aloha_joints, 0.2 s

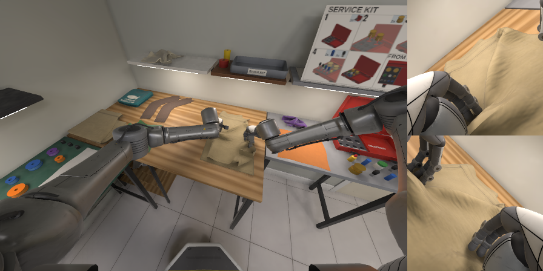R joints 83 60 -121 106 23 -41 111, 672 -261 20, 0 1 -100, 100 -3 0, 43, tips 13 19 134, 25 78 136, 7 79 136, -11 69 132. L joints 67 17 -78 72 38 -55 60, 743 -86 19, 1 0 -100, -93 38 -1, 41, tips 14 -20 134, 25 -78 136, 7 -77 135, -11 -71 132. Torso joints 692. Base. Head 0 45. Camera 136 -1 613, 70 0 -71, 0 -100 0
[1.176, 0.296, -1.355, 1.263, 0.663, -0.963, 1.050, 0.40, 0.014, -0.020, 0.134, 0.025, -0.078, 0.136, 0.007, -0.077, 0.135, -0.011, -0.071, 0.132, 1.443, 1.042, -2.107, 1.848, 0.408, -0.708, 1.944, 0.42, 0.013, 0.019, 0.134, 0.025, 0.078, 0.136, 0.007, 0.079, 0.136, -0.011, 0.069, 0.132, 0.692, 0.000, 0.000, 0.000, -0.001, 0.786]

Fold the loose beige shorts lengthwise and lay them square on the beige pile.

[1.175, 0.293, -1.357, 1.257, 0.669, -0.964, 1.047, 0.30, 0.015, -0.025, 0.134, 0.025, -0.072, 0.136, 0.007, -0.072, 0.135, -0.011, -0.065, 0.132, 1.439, 1.039, -2.109, 1.844, 0.411, -0.705, 1.943, 0.31, 0.014, 0.025, 0.134, 0.025, 0.071, 0.136, 0.007, 0.072, 0.136, -0.011, 0.063, 0.131, 0.692, 0.000, 0.000, 0.000, 0.000, 0.787]
